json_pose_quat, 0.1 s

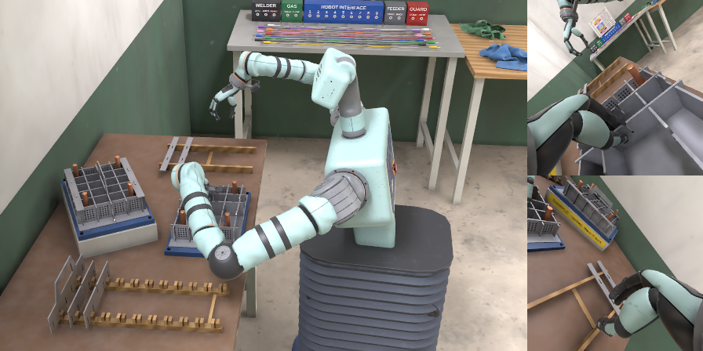R 519 -312 170, 0 0 -100, 92 40 0, 31, tips 13 17 104, 18 61 105, 3 61 105. L 486 48 61, -9 -13 -99, -19 98 -11, 1, tips 12 -32 105, 18 -45 106, 4 -47 105. Base. Camera 18 1536 1105, 17 -84 -52, -98 -20 0
{"right": {"position": [0.519, -0.312, 0.170], "rotation": [0.001, -0.550, -0.835, -0.002], "gripper": 0.031, "thumb": [0.013, 0.017, 0.104], "index": [0.018, 0.061, 0.105], "middle": [0.003, 0.061, 0.105]}, "left": {"position": [0.486, 0.048, 0.061], "rotation": [0.050, 0.094, -0.993, 0.061], "gripper": 0.001, "thumb": [0.012, -0.032, 0.105], "index": [0.018, -0.045, 0.106], "middle": [0.004, -0.047, 0.105]}, "base": [0.000, 0.000, 0.000]}

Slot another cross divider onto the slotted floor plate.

{"right": {"position": [0.520, -0.312, 0.170]}, "left": {"gripper": 0.004, "thumb": [0.012, -0.030, 0.105], "index": [0.018, -0.047, 0.106], "middle": [0.004, -0.049, 0.105]}}
